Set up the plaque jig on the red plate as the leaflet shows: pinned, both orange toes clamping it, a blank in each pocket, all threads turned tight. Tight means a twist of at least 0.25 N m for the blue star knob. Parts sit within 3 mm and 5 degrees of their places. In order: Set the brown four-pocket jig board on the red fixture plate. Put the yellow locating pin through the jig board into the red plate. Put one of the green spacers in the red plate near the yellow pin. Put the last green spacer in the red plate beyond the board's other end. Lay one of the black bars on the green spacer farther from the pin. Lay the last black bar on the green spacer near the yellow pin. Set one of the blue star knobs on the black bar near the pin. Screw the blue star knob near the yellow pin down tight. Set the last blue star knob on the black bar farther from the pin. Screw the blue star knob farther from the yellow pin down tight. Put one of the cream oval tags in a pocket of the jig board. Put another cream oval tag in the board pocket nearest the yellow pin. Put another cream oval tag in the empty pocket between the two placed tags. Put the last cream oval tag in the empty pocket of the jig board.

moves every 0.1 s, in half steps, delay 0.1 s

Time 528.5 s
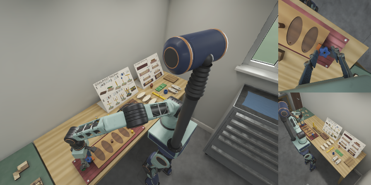C540 R413719336500600500512500401055e491607334

R500498500500402502500
R500498500500398500500
R500500502500398500500
R500500500500400500500
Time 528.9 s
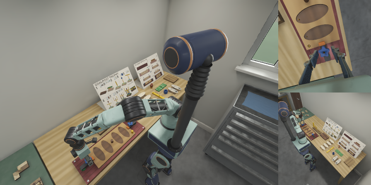C540 R413719336500600501576500435055e489603340

R500500500500398500500
R500500500500400500500
R500500500500400500500
R500498500500400500500
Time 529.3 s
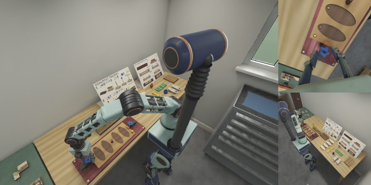C540 R413719336500600501600500507055e487600346

R500500500498400500500
R500500500500398500500
R500500500500398500500e493496523
R500500500500398500500
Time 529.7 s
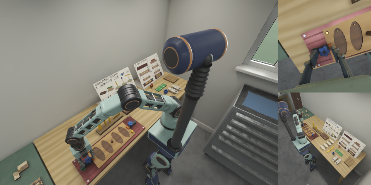C540 R413719336500600500567500574055e484598353

R500500502500400500500
R500498502500400500500
R500498500500400500500
R500500498500400500500
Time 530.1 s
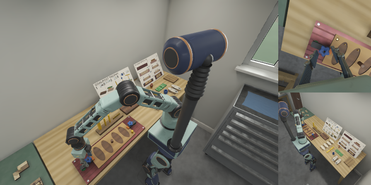C540 R413719337500600500497500600055e482598359

R498500500500398500500
R498500500500398500500
R500500500500398500500
R502500500500398500500
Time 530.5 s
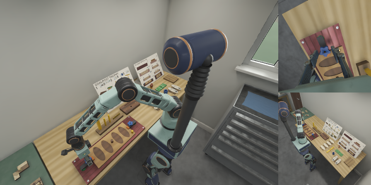C540 R413719336500600500428500569055e480598366

R500500500500400500500
R500502500502400500500
R500502500502400500500
R500500500500414500500
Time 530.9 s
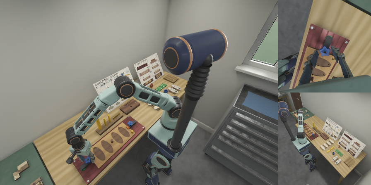C540 R413719336500600500400500500055e477599372

R500498502500450500500
R500500500500484500500
hold
R500500500500502500460
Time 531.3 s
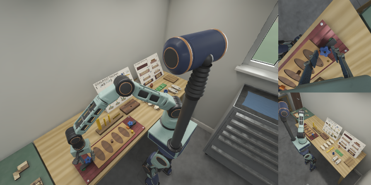C540 R413719336500600500405500468055e476600376

R500500500500502500460
R500500500500500500460
R500500500500500500460
R502500500500500500490
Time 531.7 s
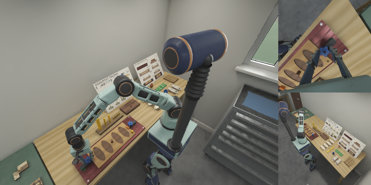C540 R413719336499600500405499469043e476600376

R502500500500500498490
R502500500500512498490
R502500500500552500500e507492479
R502500500500588500500
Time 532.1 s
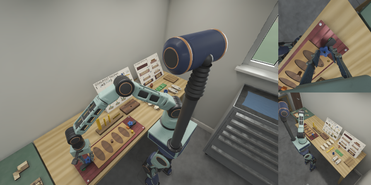C540 R413719336500600500403500477042e476600376

R502500500500600500500
R502500500500604500500
R504500501500606500500
R504500501500604500500
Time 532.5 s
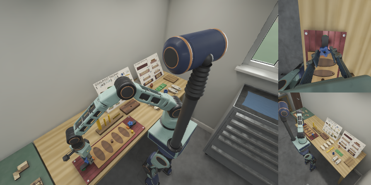C540 R413719336500600500413500550042e478598369

R504500501500604500500
R504500501498604498500
R504500499498602498500
R504500499500602498500
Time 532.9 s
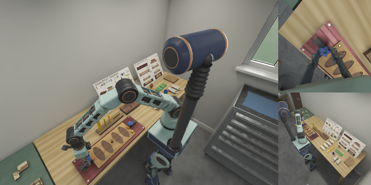C540 R413719336499600500473500596042e481597363

R504500499500604498500
R504500499498604500500e513504463
R504500499498604500500
R504500499500604500500
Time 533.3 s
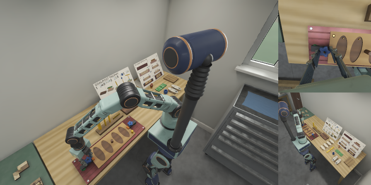C540 R413719337500600500549500587042e483598356

R504500499500602498500
R504500499498602498500
R504500499498604500500
R504500499500598500500
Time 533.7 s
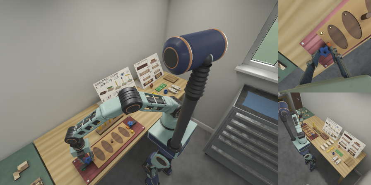C540 R413719337500600500596500528042e485599350

R504500499500584500500
R504500499500572498500
R504500499500564498500
R504500499500566498500
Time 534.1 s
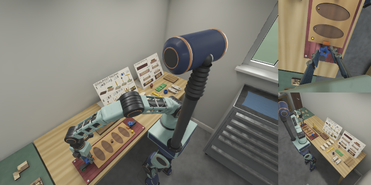C540 R413719337500600500595500469042e487601345

R504500499500566498500
R504500499500564498500
R504500499500566498500
R502500498500566500500
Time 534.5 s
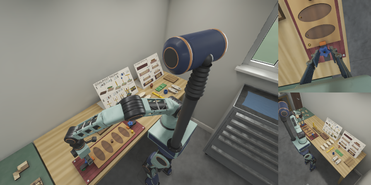C540 R413719337500600500570500428043e488603341

R502500498500566500500
R500500500500566498500e507516477
R502500500500566498500
R502500500500558500500
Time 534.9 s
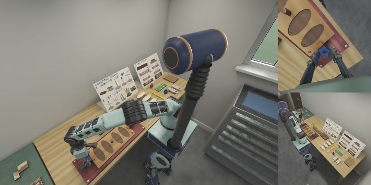C540 R413719336500600500529500404042e490605337

R502500500500536500500
hold
hold
R500500500500502500512
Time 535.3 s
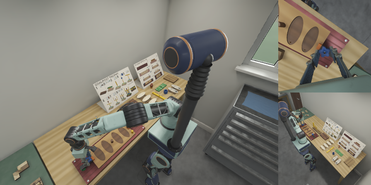C540 R413719336500600500508500400043e491606335

hold
hold
R500498500
hold
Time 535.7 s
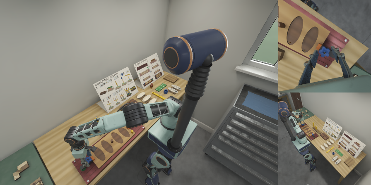C540 R413719336500600500508500400055e491606335

hold
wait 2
R502480502
R505462511500498500505
R523464541500494500500
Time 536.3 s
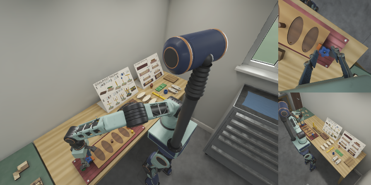C540 R414717337500600500508500400055e491605335

R544478577500490500500
R555490600500488500500
R558496607500488500500
R560500607500488498500
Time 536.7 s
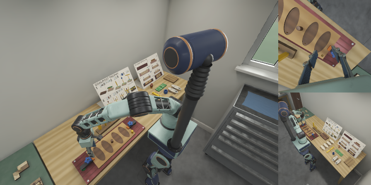C540 R421711351500600500514500401060e496594341

R562500609500486498500
R560500609500486498500
R560500609502488500500e508470547
R558500607502488500500
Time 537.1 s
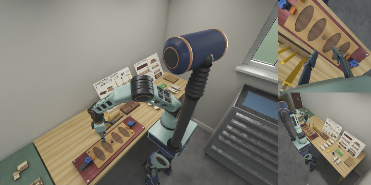C540 R434711375500600499524499403060e498584353

R560500607502486498500
R560500609500486498500
R560500609500488498500
R560500609502488500500
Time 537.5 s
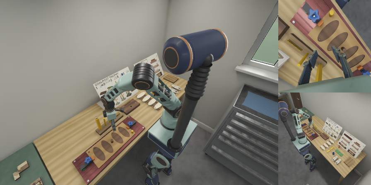C540 R447711399500600499534499406060e499578366

R558500609502486500500
R558500607502486498500
R558500607500488498500
R558500607500488500500
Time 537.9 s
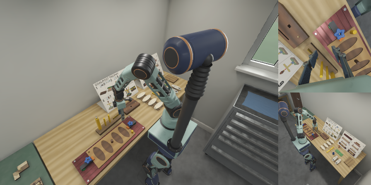C540 R460711424500600500543500410060e500575381

R560500609502486500500
R560500611502486500500
R558500609502488498500
R560500609502488498500
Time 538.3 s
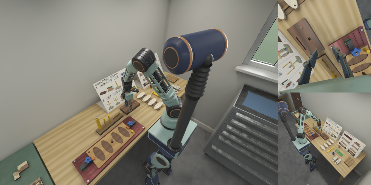C540 R473711447499600499552500415060e501575396

R560500609502486500500
R560500611502486500500
R560500611502486500500
R558500607502488500500e503526567
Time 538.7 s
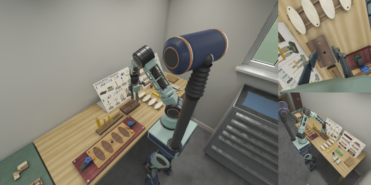C540 R486711472500600499560500420060e501578412

R560500609502488500500
R560504611502488498500
R558510607502488498500
R552524594502488500500
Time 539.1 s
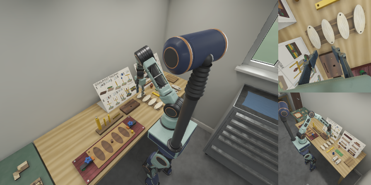C540 R499712495500600499568499427060e503585428

R539534572502490500500
R524538544
R508536517
R501522504
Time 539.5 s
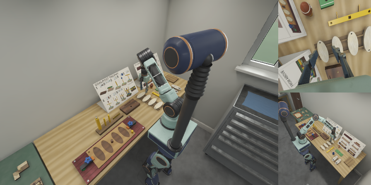C540 R508718512501600499573499432060e505594442

hold
hold
hold
hold
